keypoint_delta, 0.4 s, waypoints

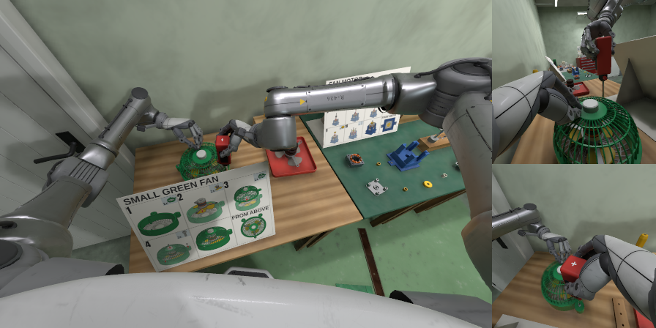R -79 487 400, -62 78 -11, -18 -1 98, 36, tips 14 23 134, 26 75 136, 7 76 135, -11 72 131. L -198 598 496, 47 77 -42, -88 39 -26, 0, tips 18 -44 134, 25 -55 135, 7 -54 135, -10 -59 131. Base. Head 5 56. Camera 731, 0 83 56, 100 0 0

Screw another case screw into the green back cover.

R500512501498499515503500485t502540486i497477493m500488495r499492498 L501515499498497494498498495t500496499i499503499m500500500r499503500 B500500500 E500500
